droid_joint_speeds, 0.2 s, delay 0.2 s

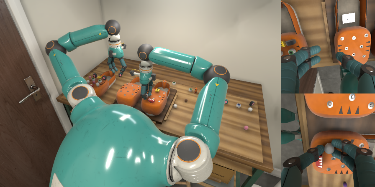R joints 130 25 -67 98 106 -97 88, 351 106 122, 0 0 -100, 97 26 0, 13, tips 0 -16 145, 12 15 146, -12 14 146. L joints 129 100 -73 120 -60 105 -37, 378 311 183, -1 0 -100, 1 -100 0, 30, tips 0 24 145, 12 -23 146, -12 -23 146. Torso joints 394. Base. Camera -213 -284 678, 62 47 -62, 58 -81 -3

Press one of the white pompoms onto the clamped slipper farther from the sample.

[0.05, 0.00, 0.04, -0.04, 0.05, -0.05, -0.02, 0.86, 0.000, 0.000, 0.000, 0.000, -0.005, 0.000, 0.000, 0.000, 0.000, 0.00, 0.00, 0.00, 0.00, 0.00, 0.00, 0.00, 0.76, 0.000, 0.000, 0.000, 0.000, 0.000, 0.000, 0.000, 0.000, 0.000, 0.000, 0.000, 0.000, 0.00]
